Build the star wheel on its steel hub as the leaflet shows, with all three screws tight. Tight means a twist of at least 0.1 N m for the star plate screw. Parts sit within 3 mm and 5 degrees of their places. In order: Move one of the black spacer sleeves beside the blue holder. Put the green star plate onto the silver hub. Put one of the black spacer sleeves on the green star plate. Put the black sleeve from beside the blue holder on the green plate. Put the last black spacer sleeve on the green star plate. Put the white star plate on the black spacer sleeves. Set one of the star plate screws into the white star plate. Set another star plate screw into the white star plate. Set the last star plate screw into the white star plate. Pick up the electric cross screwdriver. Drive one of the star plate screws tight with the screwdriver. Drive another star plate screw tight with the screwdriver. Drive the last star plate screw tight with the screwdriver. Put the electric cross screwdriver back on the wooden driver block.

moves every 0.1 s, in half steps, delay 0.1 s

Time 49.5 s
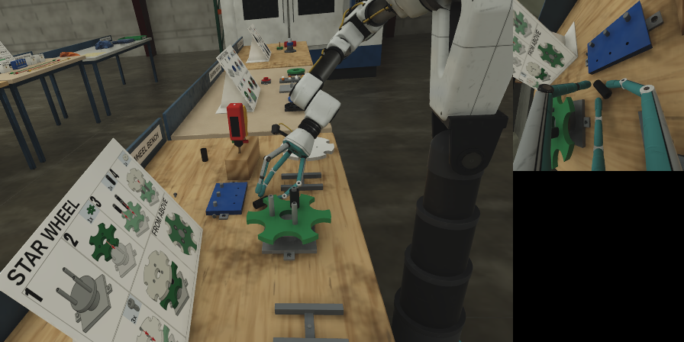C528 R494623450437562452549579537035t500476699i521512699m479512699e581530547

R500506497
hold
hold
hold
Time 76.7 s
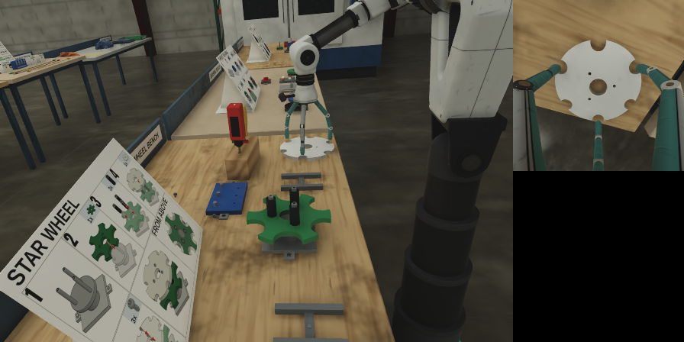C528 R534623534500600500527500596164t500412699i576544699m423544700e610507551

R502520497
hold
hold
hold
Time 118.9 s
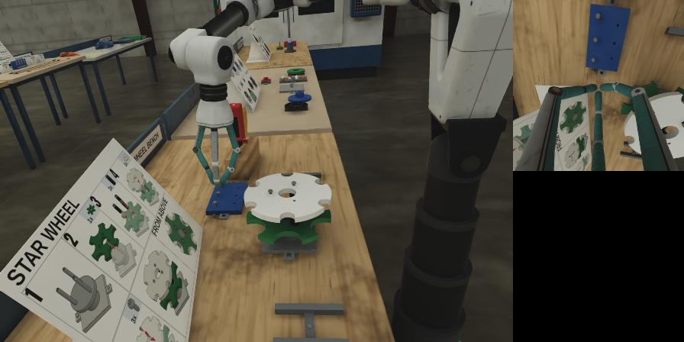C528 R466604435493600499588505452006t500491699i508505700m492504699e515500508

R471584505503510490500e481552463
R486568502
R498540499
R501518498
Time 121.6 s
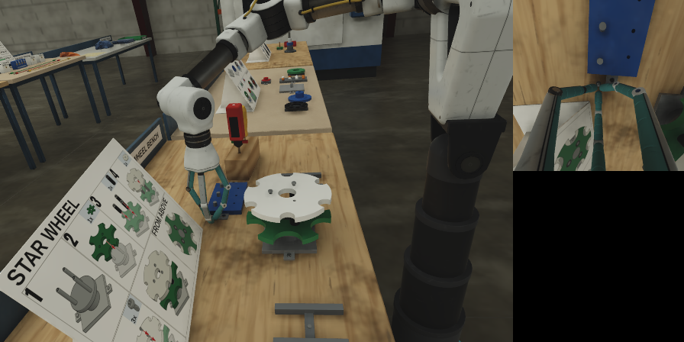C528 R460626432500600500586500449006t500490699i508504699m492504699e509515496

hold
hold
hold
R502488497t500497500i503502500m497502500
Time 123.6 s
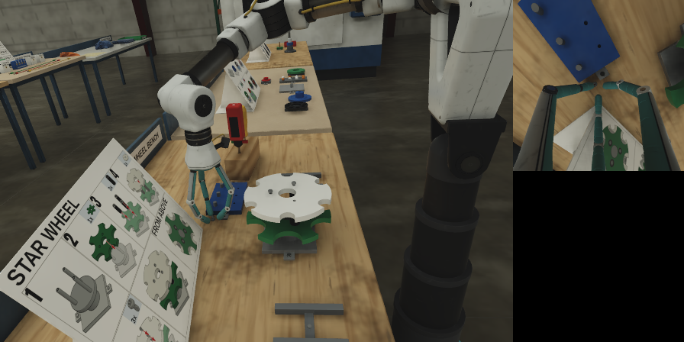C528 R461625432500600500538500407022t500483699i515508699m485508700e510515497

R507498488
R507498488
R506496489
R506496489e498494496
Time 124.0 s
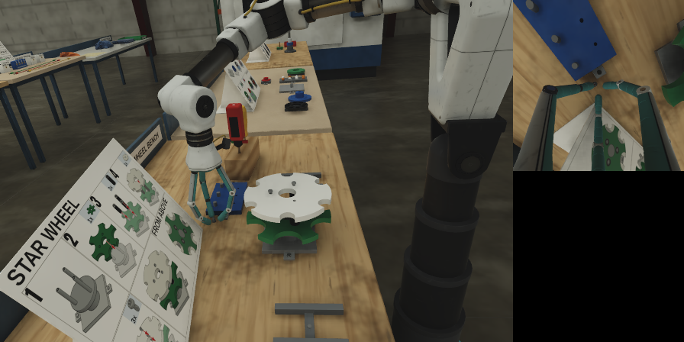C528 R462625431500600500538500407022t500483699i515508699m485508700e509515496

R504496488
R504496488
R503496490
R503492492
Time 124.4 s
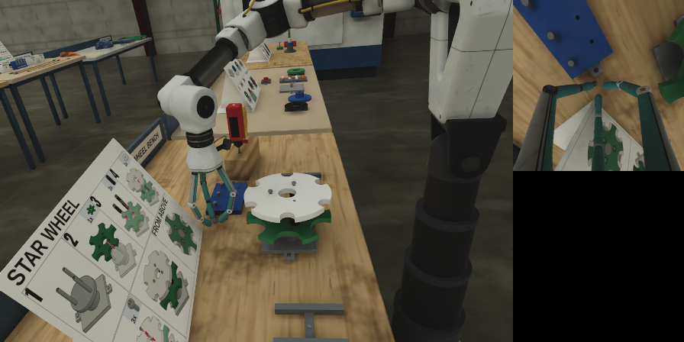C528 R462624429500600500538500407022t500483699i515508699m485508700e509514495

R504488495
R500488503
R497490510
R495494516
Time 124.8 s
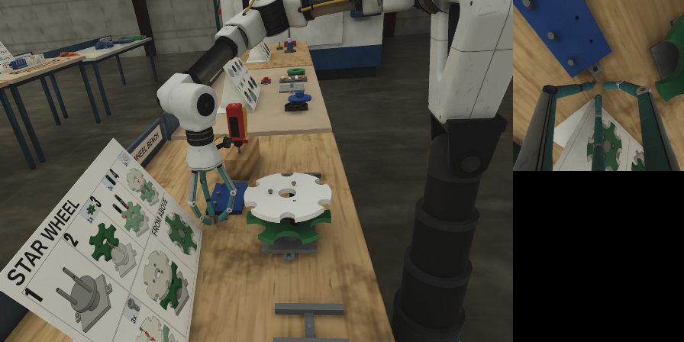C528 R462623429500600500538500407022t500483699i515508699m485508700e509513495

R495496516
R497498510
hold
hold
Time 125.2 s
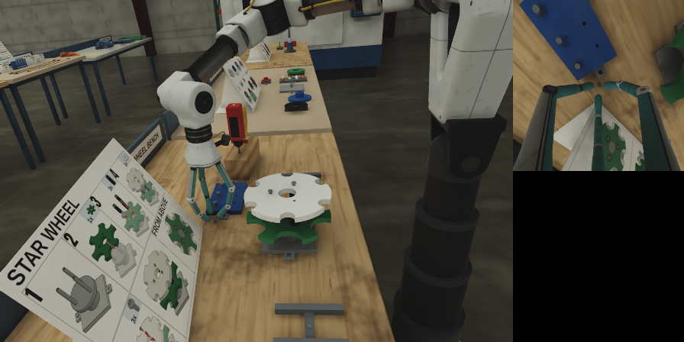C528 R461623432500600500538500407022t500483699i515508699m485508700e509513497

R501498498
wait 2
R508498503500498500500
R516498509502494501500
R520498513502492501500
R520498513502492501500
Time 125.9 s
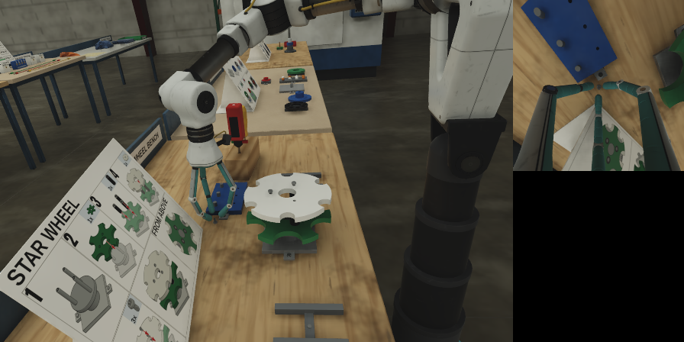C528 R463623433500600500540500408022t500483699i515508699m485508700e510513498

R514502508
R508504503
R506506499
R504506498
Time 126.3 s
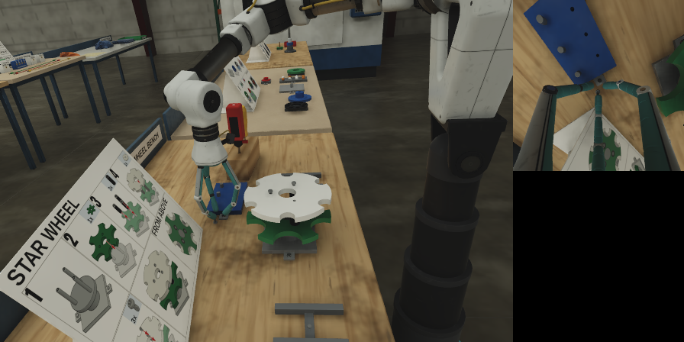C528 R465623435499600500542500409022t500483699i515508699m485508700e511512500

hold
hold
R502498497
R502498494m499501500
R503498492
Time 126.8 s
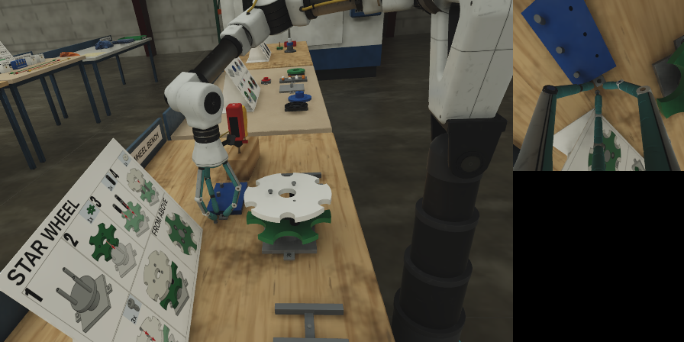C528 R465624435500600500542500409021t500483699i515508699m486508699e511513500

R504498491
R506498489
R506498489
R506500489
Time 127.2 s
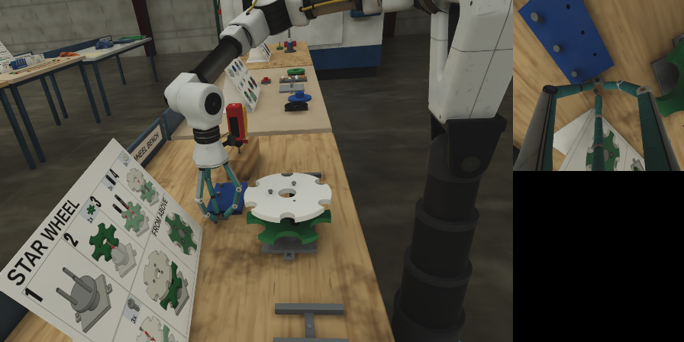C528 R465624433500600500542500409022t500483699i515508699m485509699e511513500

R506500489
R506502489
R506500489
R504500491
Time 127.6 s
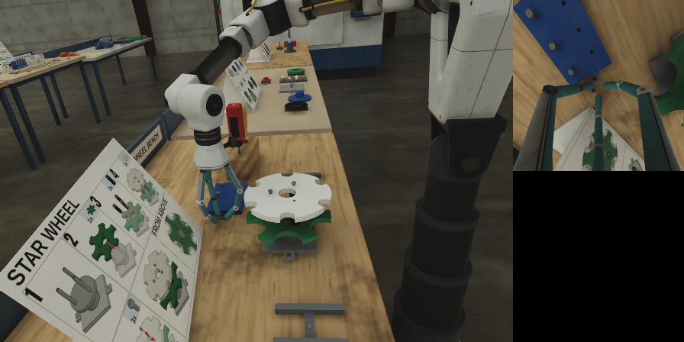C528 R466625432500600500542500409022t500483699i515508699m485509699e510513499

R506498492
R505494494
R502490494
R495486494
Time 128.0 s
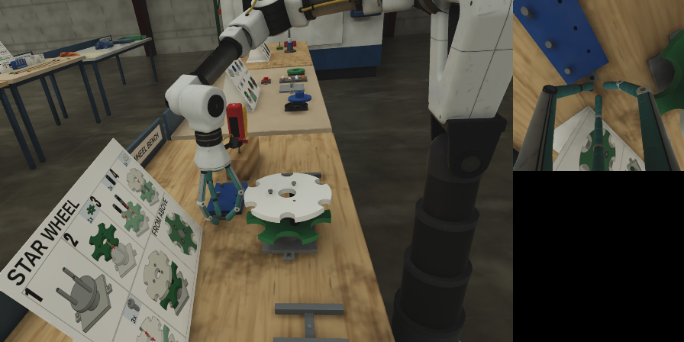C528 R467625431500600500542500409022t500483699i515508699m485509699e510513498

R489488492
R483492492
R483496492
R488498493
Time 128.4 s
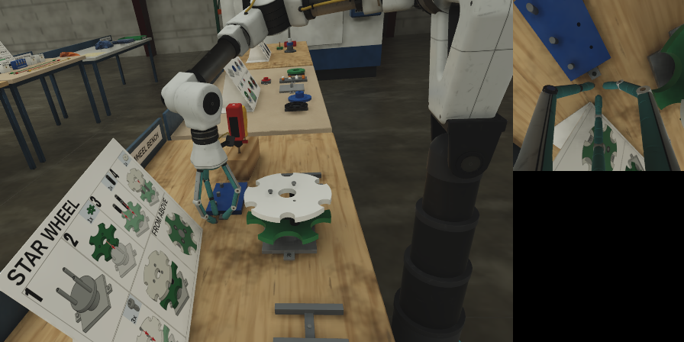C528 R464623430500600500542500409022t500483699i515508699m485509699e509513497

hold
hold
hold
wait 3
R500498507
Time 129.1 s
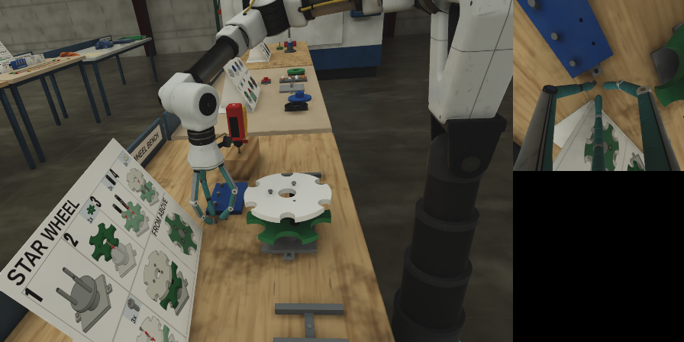C528 R463623429500600500542500409022t500483699i515508699m485509699e509513496

R498500516500500497500
R497504518
R499510512
R500514503
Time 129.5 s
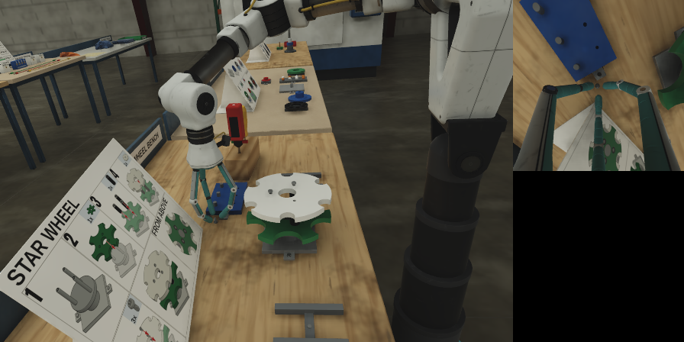C528 R462624432501600500542500409022t500483699i515508699m485509699e510514497

R503514500
hold
hold
hold
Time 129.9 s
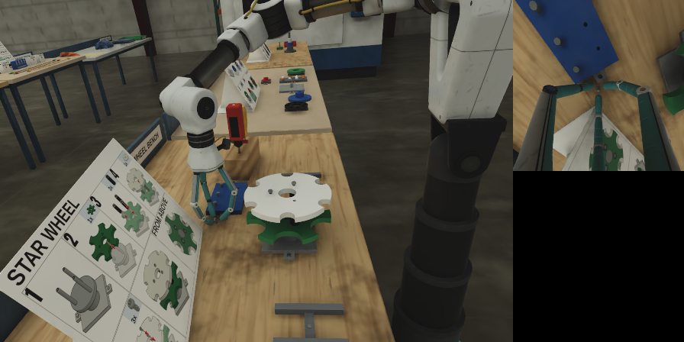C528 R463626432501600500542500409022t500483699i515508699m485509699e510515497

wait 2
Rt500505500i497498500m504498500
hold
Rt500505500i497498500m504498500
Rt500505500i496499500m504497500
Rt500505500i497499500m504497500
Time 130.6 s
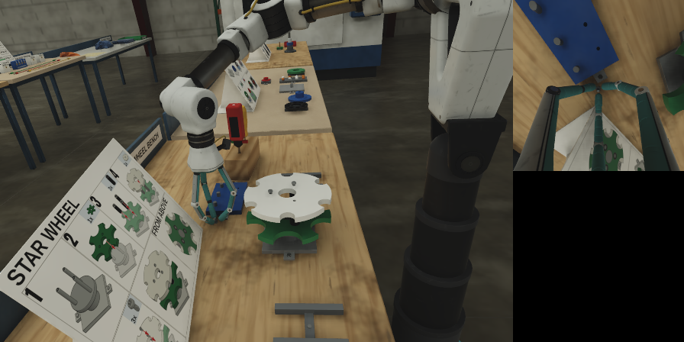C528 R463626432501600500542500409014t500488699i512506699m488507699e510515497

Rt500505500i497498500m504498500
Rt500505500i497498500m504498500
Rt500505500i497498500m504498500
Rt500501500i501500500m504497500
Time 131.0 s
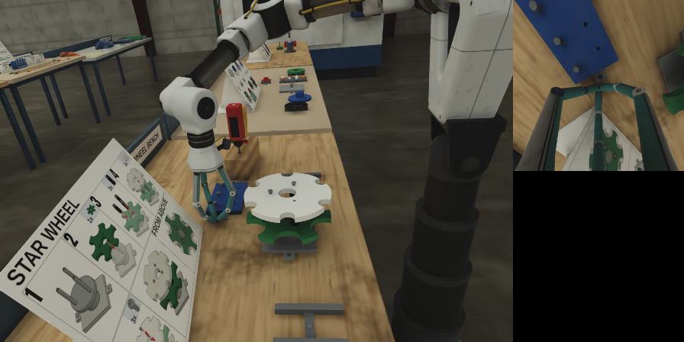C528 R463626432501600500542500409003t500494699i508505699m493504699e510515497

Rt500503498i496498498m505497498
Rt500506497i490495496m508495496
Rt500504498i492496497m504498497
hold
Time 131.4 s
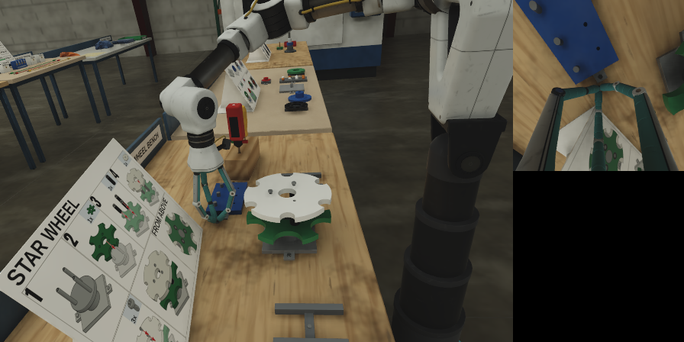C528 R463626432501600500542500409000t500496699i509505699m495503699e510515497

Rm505499498
hold
Rm506498498
hold
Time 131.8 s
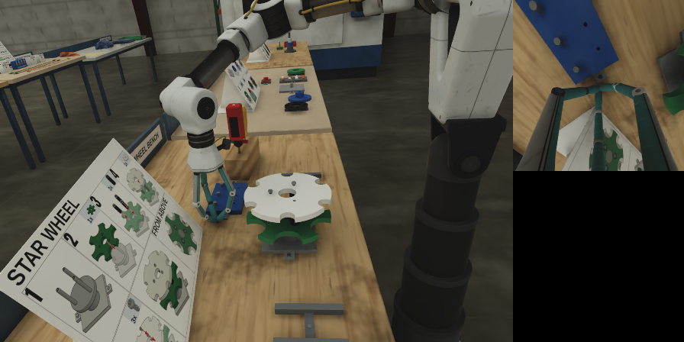C528 R463626432501600500542500409001t500496699i508504699m494504699e510515497

hold
R501484498t500504499
R500470497500498503500m506497498
R497456500501492506500i492496497
R492454504500482510500m507497498
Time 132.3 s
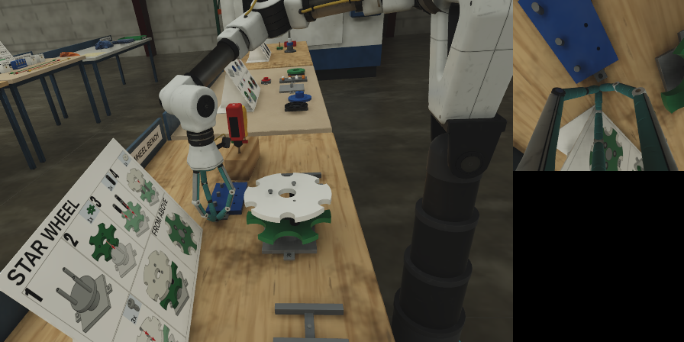C528 R462624432501600500542500409000t500496699i508504699m495503699e510514498

R482462511498466519500i492495497
R474474515498450529500
R467482520502438537500i491495497e521474541
R463486522506432542500t500505498m507498497e525476544
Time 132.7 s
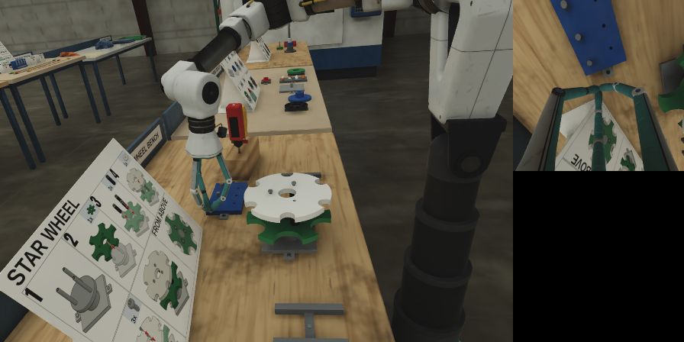C528 R459618434490600498558504418000t500496699i508504699m495503699e512509502

R461490521511430546500e522478537
R460496520515430546500e520484533
R462504517519432547500e516490525
R461512515524436548500e511496518
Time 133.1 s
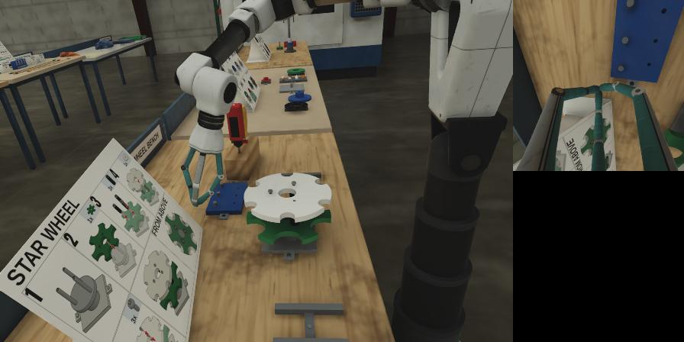C528 R450616438466594494582527449000t500496699i508504699m495504699e515505509

R460518513527440551500
R464524511530442550500
R468526506529450547500i490496496m508497497
R471524505527460541500
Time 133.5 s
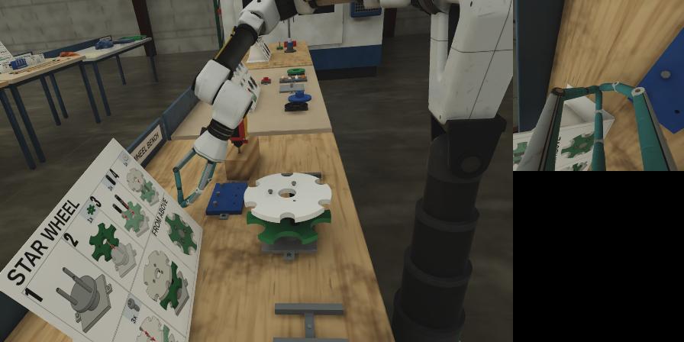C528 R441618441443581490582556488000t500496699i508504699m495504699e517506511

R480526503518474529500
R489526502512486517500e503530500
R497526500e499524494
R500522497e498516493
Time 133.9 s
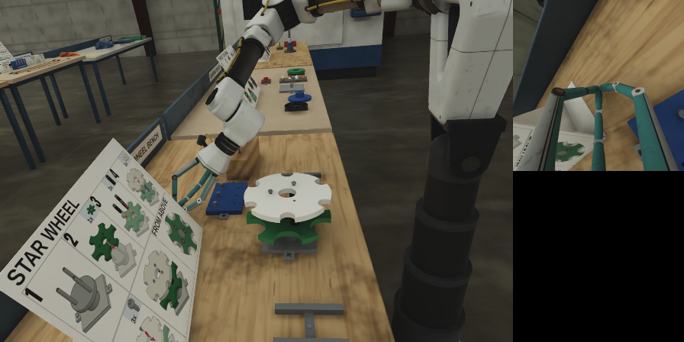C528 R436623441430571487570571512000t500496699i508504699m495504699e518513512

R501514498
hold
hold
hold
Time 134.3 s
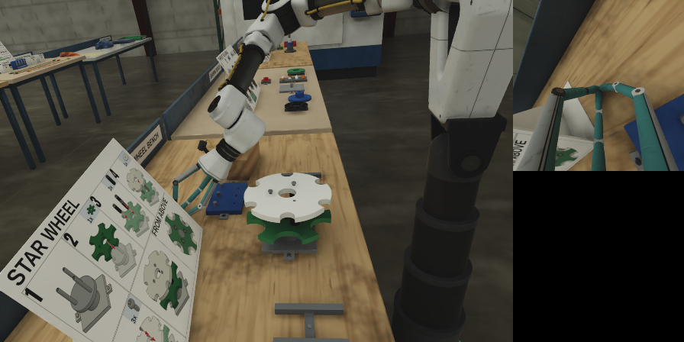C528 R436626442430570487569571513000t500496699i508504699m495504699e517515510

Rt501503499
hold
hold
Rt500501500i502501500m498501500
hold
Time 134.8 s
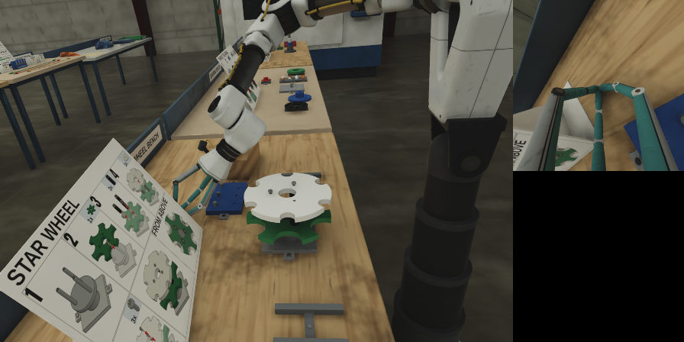C528 R436626442430570487569571513000t500496699i508504699m495504699e517515510

hold
Ri502501500m498501500
Rt500499500
Rt500499500i503502500m498501500
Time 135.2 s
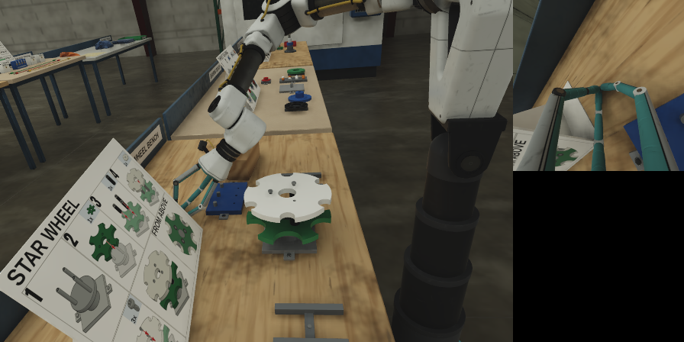C528 R436626442430570487569571513003t500497699i510506699m493505699e517515510

Ri503502500m498501500
Ri503502500m497501500
Rm497501500
Rm497501500
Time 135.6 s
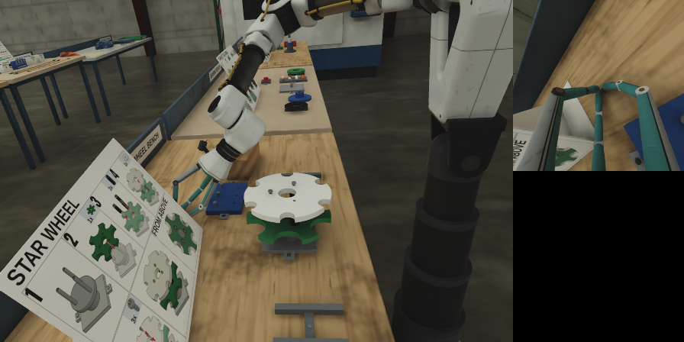C528 R436626442430570487569571513010t500496699i514508699m489506699e517515510

Rm497502500
Rm497502500
hold
R501496498t500490500i498499500m502499500
R500486497501500496500t500487500i500500501m499500500
R500474497502500487500i501500500m499500500
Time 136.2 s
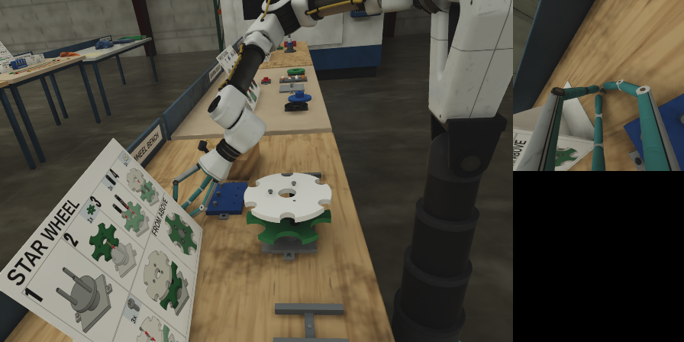C528 R436626442430570487569571513014t500493699i514508699m486508699e517515510

R498472496505500474500t500496501
R497478498507500460500e467416455
R491482498509500452500e471440455
R487480498510500447500e481480468
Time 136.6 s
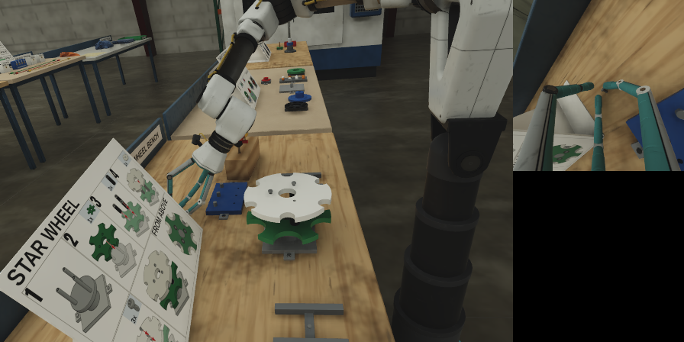C528 R437623442440579489578561514022t500483700i515508699m485508699e514505506

R486482495511500443500e487528475
R490484493509500439500e486550469
R493488492508498436500e475558443
R496490492508498443500e472554431
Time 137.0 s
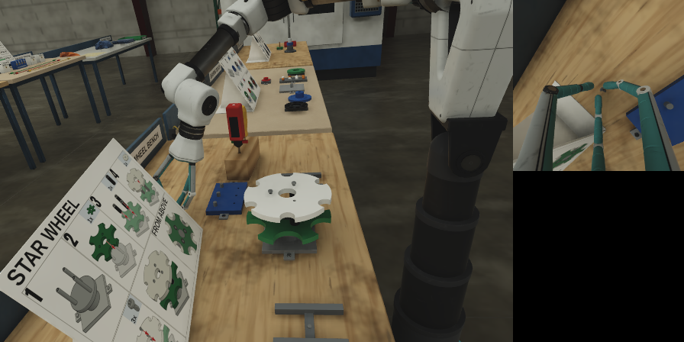C528 R435621443469595496593531517022t500483700i515508699m485508699e510505500

R497490490507498455500e473542427
R500494493505500471500e481526443
hold
R503496500501500496500
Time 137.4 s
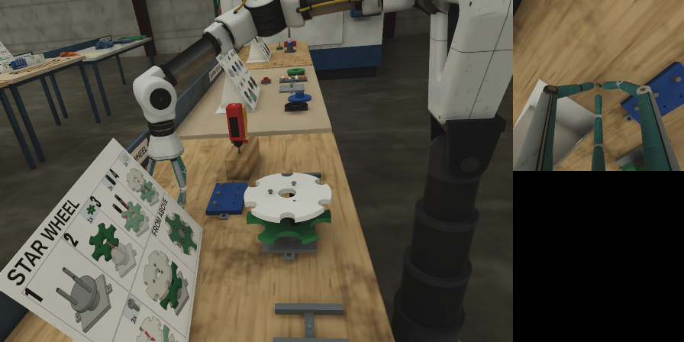C528 R436621442498600500598502518022t500483700i515508699m485508699e506513488

R503498500
hold
hold
hold
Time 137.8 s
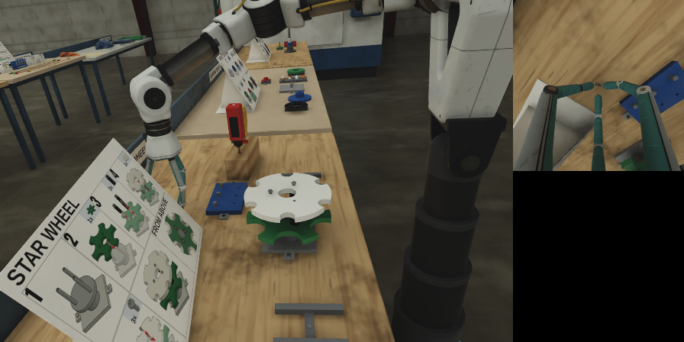C528 R436621442500600500598500518022t500483700i515508699m485508699e505513487

hold
R500514497500496500500
R497530498500494500500
R500538497500494500500
R500530497
R502518497
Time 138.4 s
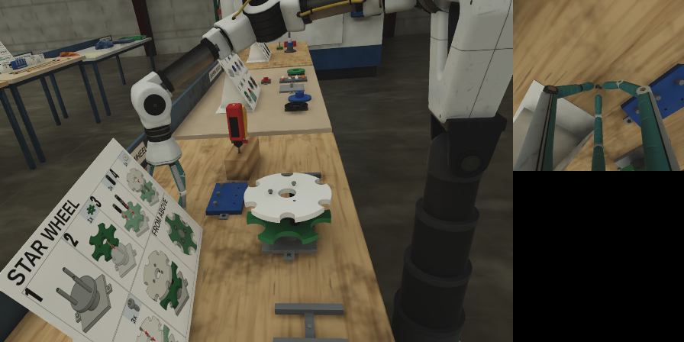C528 R436625442501600500598499521022t500483700i515508699m485508699e505516485

hold
R501500498
hold
Rt500499500
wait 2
Rt500505500i496498500m504498500
hold
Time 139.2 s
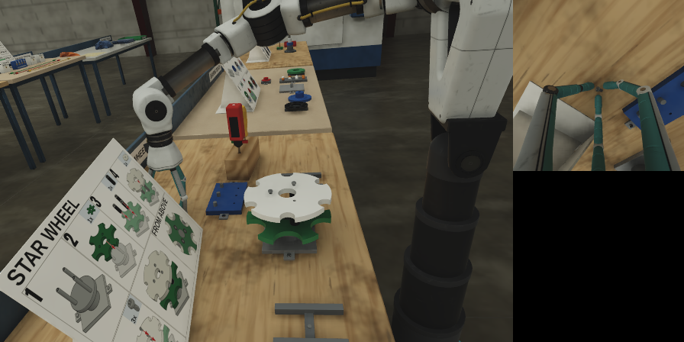C528 R436627442500600500598500521022t500483699i515508699m485508699e505518485

Rt500505500i496498500m504498500
Rt500505500i496498500m504498500
Rt500505500i496498500m504498500
Rt500505500i496498500m504498500
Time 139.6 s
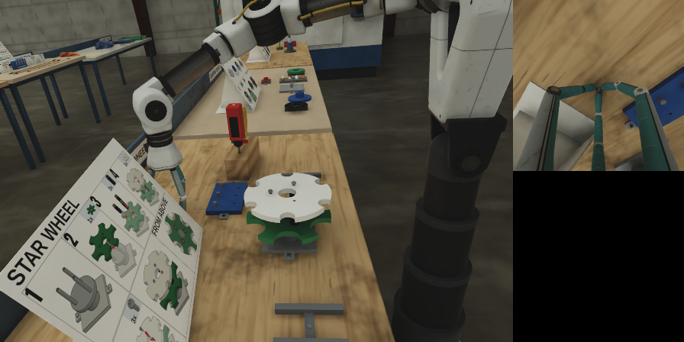C528 R436627442500600500598500521011t500489700i511506699m490506699e505518485

Rt500505500i496498500m504498500
Rt500502499i498499499m502498499
Rt500506497i493495496m507495496
Rt500507497i492495496m509495496
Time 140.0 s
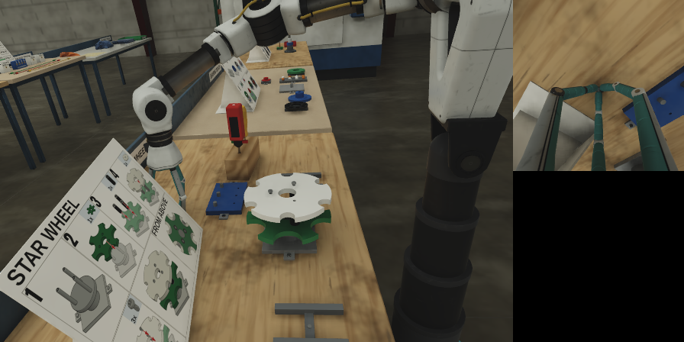C528 R436627442500600500598500521005t500492700i508505700m492505700e505517485

Rm508495497
hold
Rm506495498
hold
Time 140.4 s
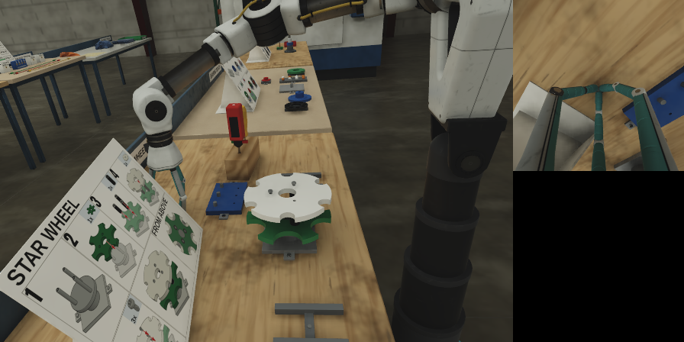C528 R436627442500600500598500521003t500493699i507505699m493505699e505518485

hold
R501488498
R502474497
R502450497
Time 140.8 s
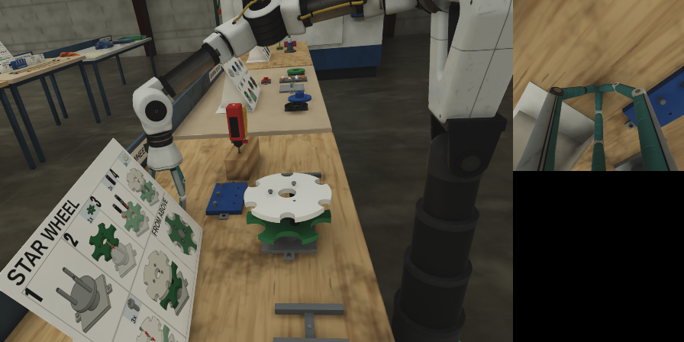C528 R436627442500600500598500521003t500493699i507505699m493505699e505517485

R510430493i494494498m506494497
R528408483500498500500
R549390472
R566380462500496500500
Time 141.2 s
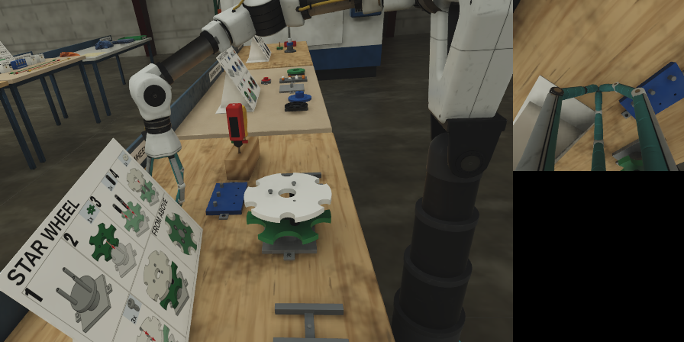C528 R437617441500600500598500521003t500492699i507504699m493504699e506510488

R577378458501496498500
R586384453501494498500
R594392449
R606412440501494498500
